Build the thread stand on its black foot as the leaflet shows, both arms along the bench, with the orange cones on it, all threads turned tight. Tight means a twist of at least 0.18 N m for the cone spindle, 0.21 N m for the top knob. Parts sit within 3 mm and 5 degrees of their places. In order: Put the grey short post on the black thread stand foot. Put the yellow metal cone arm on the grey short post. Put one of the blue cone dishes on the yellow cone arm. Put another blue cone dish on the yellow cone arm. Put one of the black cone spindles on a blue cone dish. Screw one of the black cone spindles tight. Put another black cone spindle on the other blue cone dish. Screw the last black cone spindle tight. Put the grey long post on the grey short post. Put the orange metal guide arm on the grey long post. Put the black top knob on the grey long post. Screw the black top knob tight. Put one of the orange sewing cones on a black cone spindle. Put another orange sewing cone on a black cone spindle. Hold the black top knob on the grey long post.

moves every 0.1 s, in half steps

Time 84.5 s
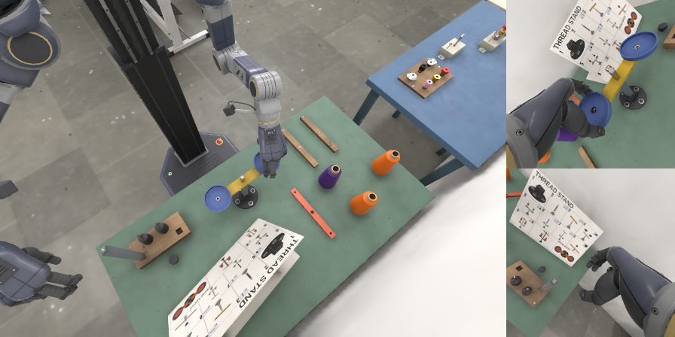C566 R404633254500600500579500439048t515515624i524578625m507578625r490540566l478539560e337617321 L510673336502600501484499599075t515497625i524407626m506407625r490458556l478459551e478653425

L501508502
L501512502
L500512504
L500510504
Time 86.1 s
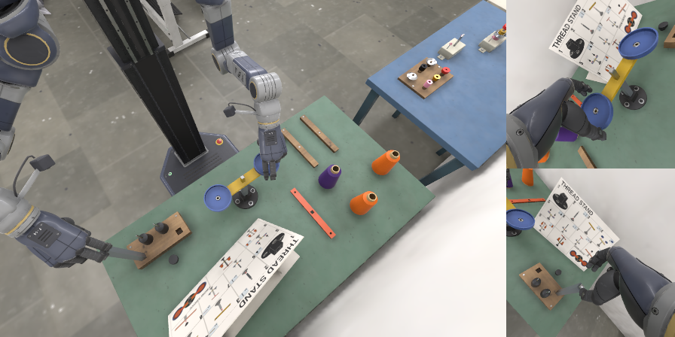C566 R412643271500600500584500446046t515516624i524577625m506577625r490540566l478539560e339625329 L510673336502600501484499599093t515507624i524398626m506398625r490459558l478459553e478653425

R530582563500492500500e519556565 L508462510497500504500t500506499i500496499r500501507l501501506
R529580562500492500500e523550567 L515468515496498509500i500498500
R528572555500492500500e523540563 L528484521497494515500l501501504
R526564547498494501500e499512544 L538498527495492521500r500500502l500500502
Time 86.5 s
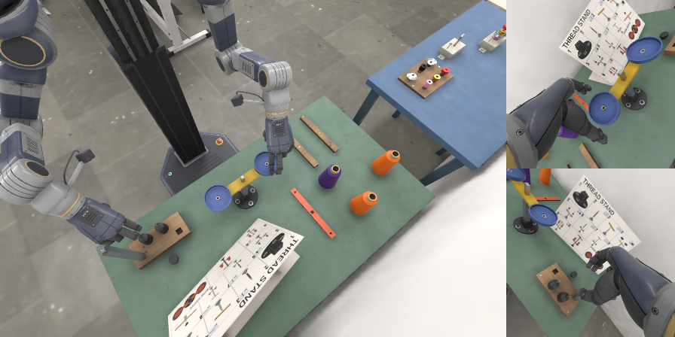C566 R418658283500600500587500451046t515516624i524577625m506577625r490540566l478539560e343636344 L513668338496600499482500598096t515510624i524396625m506396625r490460564l479461558e481653424

R521566539498494501500e446454505 L546504534493492524500r500500502l500500502
R513578532500494500500e430430481 L553504542491490530500
R505588522e453444478 L557506546491488533500
R503590510e475460471 L559506545491488533500
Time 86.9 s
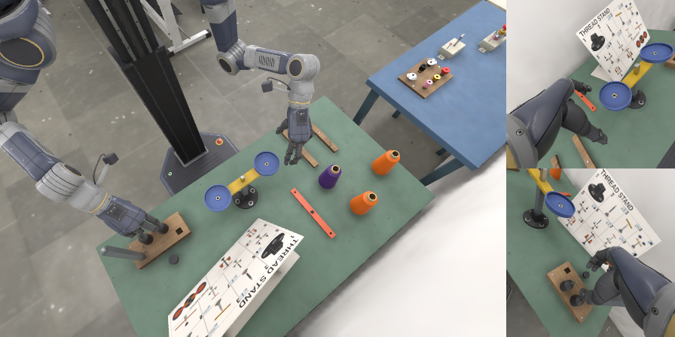C566 R422678290500600500589500454046t515516624i524577625m506577625r490540566l478539560e333626342 L526669348471595490473502596096t515511624i524397625m506396625r490460566l478461560e483653425

R500574504e486468467 L561506544491490533500
R498550501e494476472 L562506546489490534500
R498524501e497484481 L556506544490490531500
R499508503e498494492 L546506539492490527500
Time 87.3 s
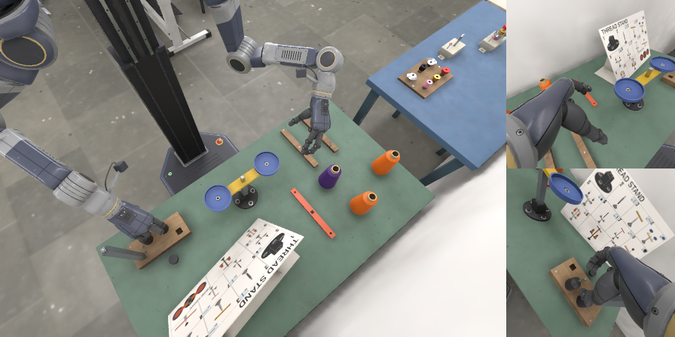C566 R422688290500600500589500454046t515516624i524577625m506577625r490540566l478539560e331620336 L538670356450584480465502594096t515511624i524397625m506396625r490460566l478461560e491651425

L534504529495492521500
L522502520498496513500
L510500510498498505500
hold
